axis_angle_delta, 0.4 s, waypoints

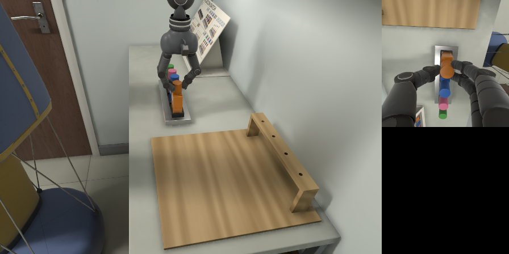R 651 132 138, 0 0 -100, -96 -27 0, 18, tips 0 -20 175, 15 21 176, -15 20 177. Base. Camera 739 -586 531, -4 78 -62, 99 9 5

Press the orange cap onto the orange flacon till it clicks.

position: 0.0 -0.1 -0.1; rotation: -0.78 -0.63 0.04 0.4; gripper: 2.1; thumb: 0.0 -0.3 0.0; index: 0.0 0.2 0.0; middle: 0.0 0.2 0.0
base: 0.0 0.0 0.0
